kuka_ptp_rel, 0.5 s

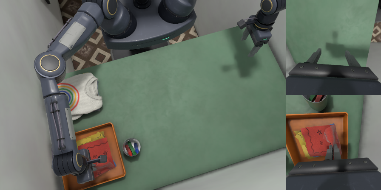R joints 36 66 57 41 -65 78 -94, 663 -413 95, 17 8 -98, 99 1 17, 3. L joints 47 3 27 119 -21 42 -109, 370 350 171, 20 -3 -98, -96 17 -21, 80. Torso joints 494. Base. Camera 653 -196 984, -24 7 -97, 29 96 0

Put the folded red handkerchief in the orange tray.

R: PTP_REL {A1 1.18, A2 0.18, A3 -1.80, A4 2.14, A5 1.16, A6 3.55, A7 1.54}
R: GRIP(3.8)
